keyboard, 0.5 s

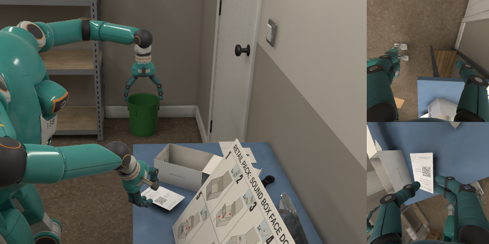R -66 762 1040, 32 81 49, -46 59 -67, 30, tips 0 -24 145, 12 23 147, -12 23 147. L -129 713 1606, 0 100 -1, 99 0 11, 118, tips 0 68 146, 12 -67 147, -12 -67 147. Base. Camera 834, 2 46 89, 100 -4 0

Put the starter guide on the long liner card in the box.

R> d7 f41 w13
